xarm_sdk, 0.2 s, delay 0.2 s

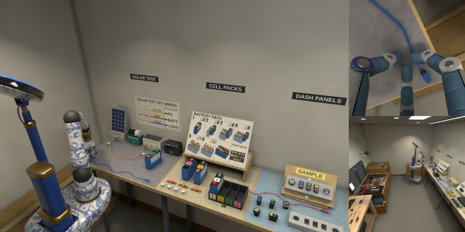R 338 246 47, -1 0 -100, -50 87 0, 15, tips 0 -15 146, 13 8 146, -13 8 147. Base. Camera -690 -1102 1114, 78 45 -44, 48 -88 -6
arm.set_servo_cartesian([337.8, 246.1, 46.9, 179.9, -0.4, -150.0])
arm.set_gripper_position(89)
arm.move_thumb(0.0, -15.4, 146.5)
arm.move_index(13.4, 8.1, 146.3)
arm.move_middle(-13.3, 7.8, 146.8)
base.move(0.0, 0.0, 0.0)

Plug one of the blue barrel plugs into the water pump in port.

arm.set_servo_cartesian([337.4, 266.1, 39.2, 179.9, -0.4, -150.1])
arm.set_gripper_position(90)
arm.move_index(14.0, 8.2, 146.0)
arm.move_middle(-13.5, 7.7, 146.4)
base.move(0.1, 0.1, 0.0)
